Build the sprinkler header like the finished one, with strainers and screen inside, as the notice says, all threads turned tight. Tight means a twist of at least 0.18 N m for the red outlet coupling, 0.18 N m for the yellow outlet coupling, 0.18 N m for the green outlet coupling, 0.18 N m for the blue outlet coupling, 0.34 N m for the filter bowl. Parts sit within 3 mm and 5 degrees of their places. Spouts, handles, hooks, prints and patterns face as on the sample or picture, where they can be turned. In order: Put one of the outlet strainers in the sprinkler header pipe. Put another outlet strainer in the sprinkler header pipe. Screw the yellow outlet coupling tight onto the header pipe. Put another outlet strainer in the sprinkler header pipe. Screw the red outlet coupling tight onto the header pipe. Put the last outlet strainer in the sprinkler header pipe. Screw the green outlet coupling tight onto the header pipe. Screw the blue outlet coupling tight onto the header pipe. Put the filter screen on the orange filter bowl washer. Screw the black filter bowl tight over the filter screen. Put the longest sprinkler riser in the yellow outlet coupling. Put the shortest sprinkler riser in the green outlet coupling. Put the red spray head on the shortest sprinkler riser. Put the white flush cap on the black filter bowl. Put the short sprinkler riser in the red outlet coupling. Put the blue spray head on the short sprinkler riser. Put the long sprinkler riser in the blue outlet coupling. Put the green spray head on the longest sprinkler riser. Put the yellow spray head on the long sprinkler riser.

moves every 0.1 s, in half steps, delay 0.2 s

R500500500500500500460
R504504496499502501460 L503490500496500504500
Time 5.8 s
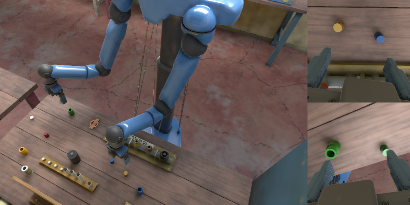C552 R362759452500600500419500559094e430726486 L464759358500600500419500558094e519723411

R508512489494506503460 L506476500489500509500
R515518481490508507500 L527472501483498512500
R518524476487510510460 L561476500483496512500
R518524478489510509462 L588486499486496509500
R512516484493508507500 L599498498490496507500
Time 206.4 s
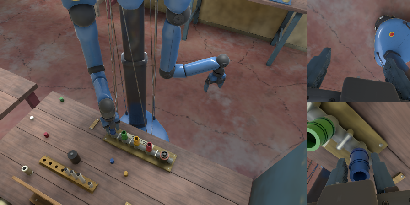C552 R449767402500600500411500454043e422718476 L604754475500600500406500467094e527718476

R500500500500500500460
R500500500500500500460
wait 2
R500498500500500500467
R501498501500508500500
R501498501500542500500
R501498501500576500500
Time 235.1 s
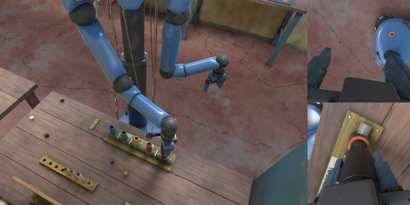C552 R523754366500600500517500401051e468693424 L604754475500600500406500467094e527718476

R499522501
R499514501
R500514500
R500514500
R500508500
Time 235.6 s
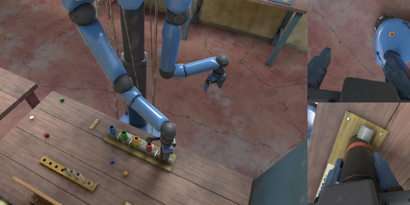C552 R523763366500600500517500401051e469693423 L604754475500600500406500467094e527718476

R500502500500500500500
hold
hold
R500502500500544500500
R500502500500588500500
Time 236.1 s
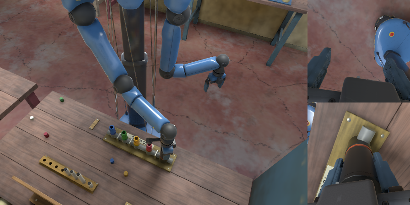C552 R523765366500600500517500401051e469692423 L604754475500600500406500467094e527718476

R500502500500602500500
R500502500500602500500
R500502500500602500500
R500502500500604500500
R500502500500604500500
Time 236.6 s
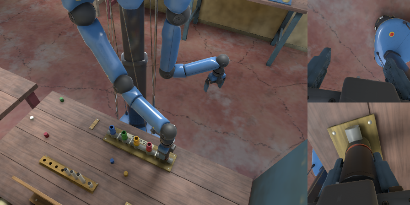C552 R523765366500600500440500420051e469692423 L604754475500600500406500467094e527718476

R500502500500604500500
R500502500500604500500
R500502500500602500500
R500502500500602500500
R499502499500604500500
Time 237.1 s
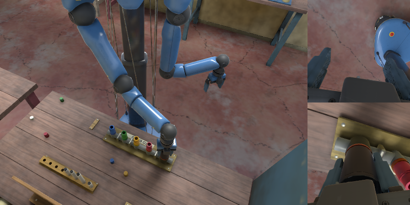C552 R523765366500600500400500506051e469692423 L604754475500600500406500467094e527718476

R499500499500604500500
R499500499500604500500
R500500500500604500500
R500500500500602500500
R500500500500602500500
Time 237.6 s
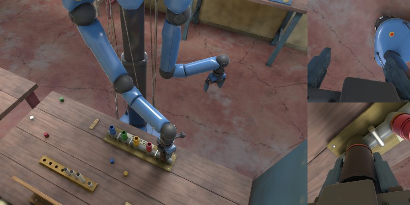C552 R523765366500600500459500591051e469692423 L604754475500600500406500467094e527718476

R500500500500602500500
R500500500500602500500
R499500499500594500500
R499500499500558500500
R499500499500520500500
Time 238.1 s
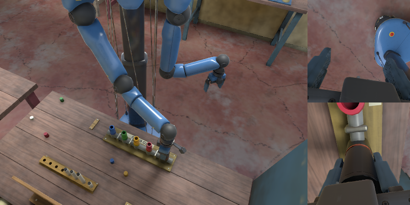C552 R523765366500600500544500590051e469692423 L604754475500600500406500467094e527718476

hold
hold
R500500500500500500511
hold
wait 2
R500500500500476500500
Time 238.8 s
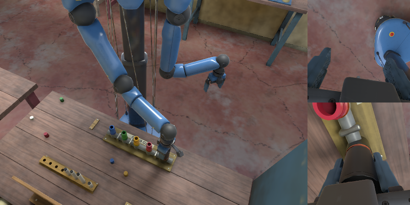C552 R523765366500600500559500581056e469692423 L604754475500600500406500467094e527718476

R500498500500434500500
R500498500500408500500
R500500500500400500500
R500500500500398500500
R500500500500398500500
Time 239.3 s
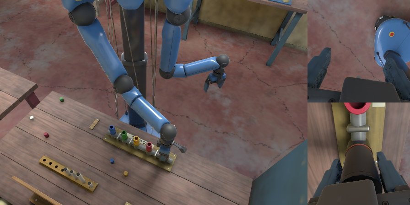C552 R523765366500600500510500599062e469692422 L604754475500600500406500467094e527718476

R500500500500398500500
R499498501500398500500
R499498501500396500500
R500500500500398500500
R500500500500398500500
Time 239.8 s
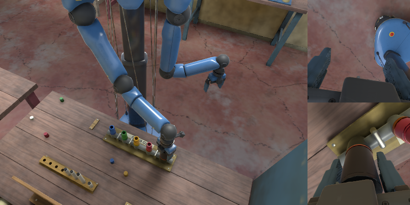C552 R523765366500600500429500571062e469692423 L604754475500600500406500467094e527718476

R500500500500398500500
R500500500500398500500
R500500500500398500500
R500498500500398500500
R499498501500398500500
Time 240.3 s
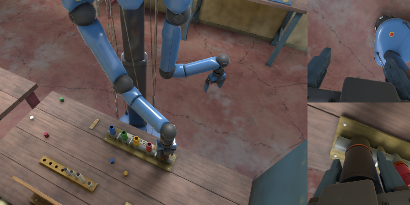C552 R523765366500600500402500480062e469692423 L604754475500600500406500467094e527718476

R499500501500398500500
R500500500500398500500
R500500500500398500500
R500500500500398500500
R500500500500398500500
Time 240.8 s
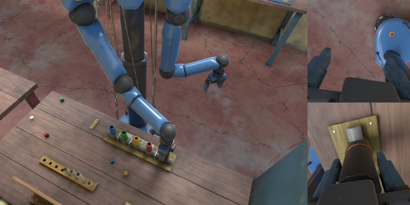C552 R523765366500600500463500407062e469692423 L604754475500600500406500467094e527718476

R500498500499398501500
R500498500499398501500
R501500501500398500500
R500500500500398500500
R500500500500398500500
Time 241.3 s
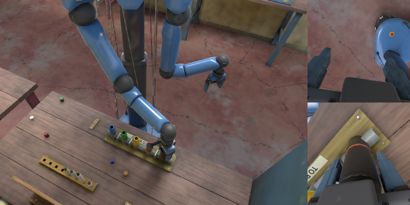C552 R523765366500600500556500417062e469692423 L604754475500600500406500467094e527718476

R499500501500398500500
R500498500500398500500
R500498500500398500500
R500500500500396500500
R499500501500420500500
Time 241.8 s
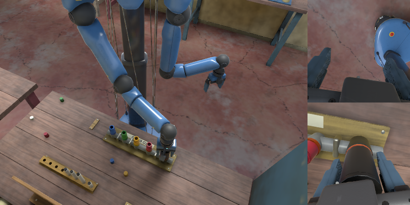C552 R523765366500600500600500501062e469692423 L604754475500600500406500467094e527718476

R500500500500464500500
R500500500
hold
hold
R500500500500500500460
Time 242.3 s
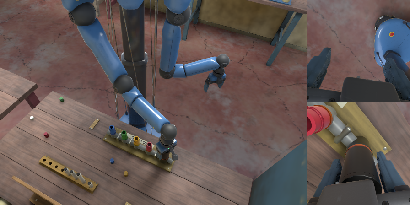C552 R523765366500600500584500554062e469692423 L604754475500600500406500467094e527718476

R500500500500500500460
R500498500500500500460
R500498500500500500460
R500498500500500500490
R500498500500500500490
R500498500500524500490
R500498500500566500500
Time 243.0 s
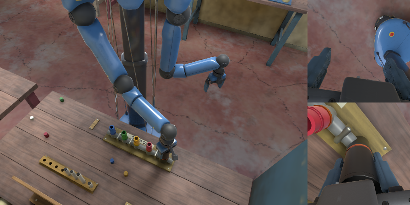C552 R523765366500600500584500554051e469692423 L604754475500600500406500467094e527718476

R500498500500592500500
R500498500500600500500
R500498500500602500500
R500498500500604500500
R500498500500604500500
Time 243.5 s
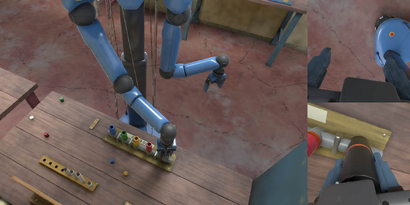C552 R523765366500600500600500495051e469692423 L604754475500600500406500467094e527718476

R500498500500602500500
R500498500500602500500
R500498500500602500500
R500498500500602500500
R500498500500602500500
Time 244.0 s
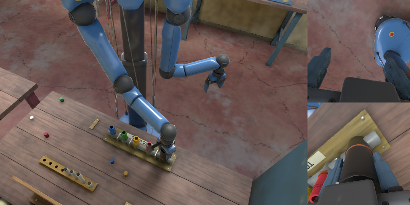C552 R523766366500600500551500414051e469692423 L604754475500600500406500467094e527718476

R500498500500602500500
R500498500500602500500
R500498500500604500500
R500498500500602500500
R500498500500602500500
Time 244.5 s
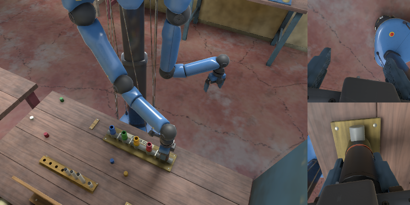C552 R523766366500600500448500415051e469692423 L604754475500600500406500467094e527718476

R500498500500602500500
R500498500500602500500
R499498499500602500500
R499498499500604500500
R499498499500604500500
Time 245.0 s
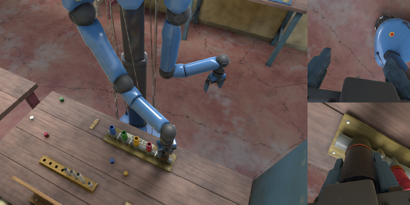C552 R523766366500600500401500486051e469692423 L604754475500600500406500467094e527718476

R499498499500602500500
R499498499500602500500
R499498499500602500500
R499498499500602500500
R499498499500602500500
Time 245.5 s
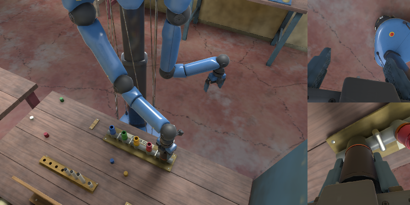C552 R523766366500600500434500575051e469692423 L604754475500600500406500467094e527718476

R499498499500602500500
R500498500500604500500
R500498500500602500500
R500498500500578500500
R499498499500538500500
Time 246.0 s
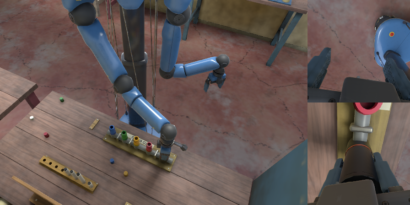C552 R523766366500600500527500596051e469692423 L604754475500600500406500467094e527718476

hold
hold
hold
R500498500500500500511
hold
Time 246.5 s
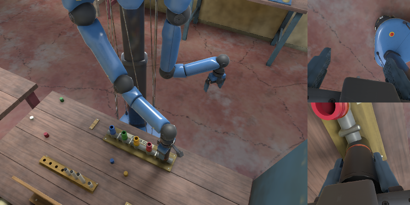C552 R523766366500600500559500581051e469692423 L604754475500600500406500467094e527718476

hold
hold
R499500501500476500500
R499500501500434500500
R499500501500406500500
R500500500500398500500
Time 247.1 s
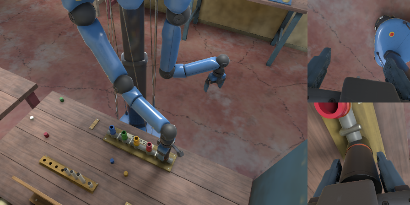C552 R523766366500600500553500585062e469692423 L604754475500600500406500467094e527718476

R500500500500398500500
R500500500500398500500
R499500501500398500500
R499500501500398500500
R500500500500398500500
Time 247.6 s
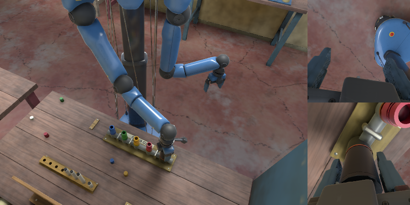C552 R523766366500600500462500592062e469692423 L604754475500600500406500467094e527718476

R500500500500398500500
R500498500500398500500
R500498500500398500500
R500500500500398500500
R500500500500398500500
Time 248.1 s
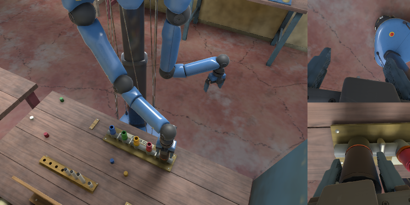C552 R523766366500600500402500519062e469692423 L604754475500600500406500467094e527718476

R500498500500398500500
R500498500499398501500
R499500501499398501500
R499500501500398500500
R500500500500396500500
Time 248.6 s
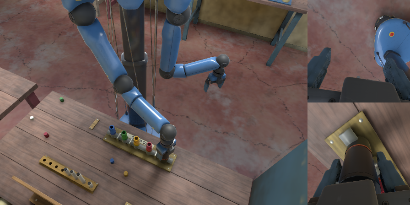C552 R523766365500600500430500429062e469692423 L604754475500600500406500467094e527718476

R500500500500398500500
R500498500500398500500
R500498500500398500500
R500500500500398500500
R500500500500398500500
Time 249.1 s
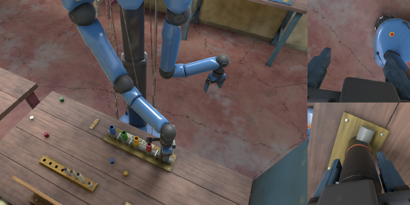C552 R523766366500600500521500402062e469692423 L604754475500600500406500467094e527718476

R500498500500398500500
R500498500500398500500
R500500500500398500500
R499500501500396500500
R499500501499398499500
